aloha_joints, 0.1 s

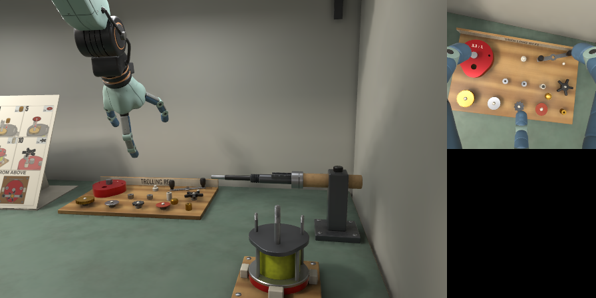R joints -18 31 90 -4 13 113, 642 224 182, 57 21 -80, 3 -97 -23, 124, tips 0 -70 147, 61 35 147, -61 35 147. Torso joints 248. Base. Camera -31 -373 309, 86 47 -20, 47 -88 -3
[-0.321, 0.543, 1.569, -0.067, 0.229, 1.971, 0.87, 0.000, -0.070, 0.147, 0.061, 0.035, 0.147, -0.061, 0.035, 0.147, 0.248, 0.000, 0.000, 0.000]

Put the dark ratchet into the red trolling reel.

[-0.315, 0.540, 1.635, -0.071, 0.157, 1.772, 0.75, 0.000, -0.064, 0.147, 0.051, 0.030, 0.147, -0.051, 0.030, 0.147, 0.248, 0.000, 0.000, 0.000]
